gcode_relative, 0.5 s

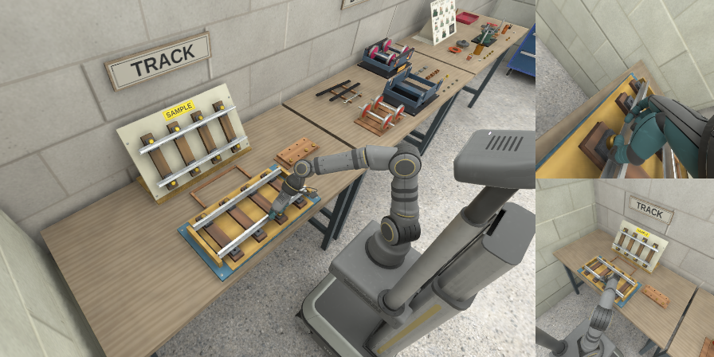R 410 249 51, 13 4 -99, -1 100 4, 15, tips 14 20 90, 14 59 92, 6 37 62. Base. Camera -6 750 969, 46 -49 -74, -69 -72 4

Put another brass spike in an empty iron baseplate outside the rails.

G91 G1 X27.8 Y-65.7 Z18.8 A-0.1 B0.3 C-7.4 S16.2
M100 (thumb) 0.0 2.8 -3.0
